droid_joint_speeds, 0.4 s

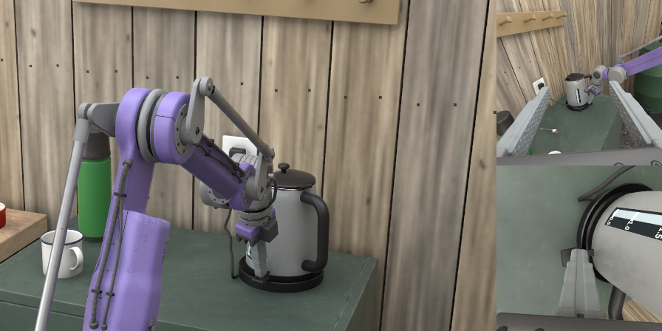R joints 3 21 117 0 65 105, 572 -202 54, 34 -1 -94, 89 -30 33, 0. L joints 55 -13 83 86 113 83, 322 251 469, 52 -84 -11, -85 -52 -2, 80. Torso joints 324. Camera -879 -630 734, 91 29 -29, 31 -95 3

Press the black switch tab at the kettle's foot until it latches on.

[0.00, 0.01, 0.01, -0.02, 0.01, 0.01, 1.00, 0.00, 0.00, 0.00, 0.00, 0.00, 0.00, 0.00, 0.000]
